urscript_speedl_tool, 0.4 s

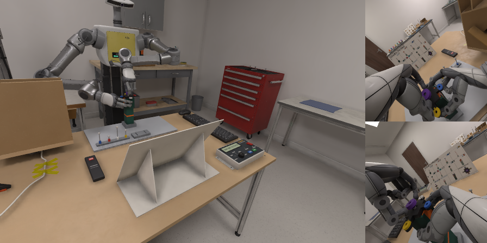R -304 377 1050, 76 31 57, 60 0 -80, 55, tips 13 15 134, 26 87 136, 7 87 135, -11 43 71. L -303 327 1055, 0 100 0, -48 0 88, 18, tips 16 -27 123, 17 -74 123, 7 -47 80, -11 -43 71. Base. Camera 557, 4 42 91, 100 -10 0

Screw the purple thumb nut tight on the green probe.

speedl(in_tool([0.000, 0.000, 0.000, 0.00, 0.00, 0.00]), a=5) # right
rq_move(119) # right
set_thumb([0.000, 0.000, 0.000]) # right
set_index([0.000, 0.000, 0.000]) # right
set_middle([0.000, 0.000, 0.000]) # right
set_ring([0.000, 0.000, 0.000]) # right
speedl(in_tool([0.001, 0.000, 0.000, 0.00, 0.00, 0.09]), a=5) # left
rq_move(236) # left
set_thumb([0.002, -0.020, 0.000]) # left
set_index([0.004, 0.015, 0.000]) # left
set_middle([0.000, 0.000, 0.000]) # left
set_ring([0.000, 0.000, 0.000]) # left
set_base([0.000, 0.000, 0.000])
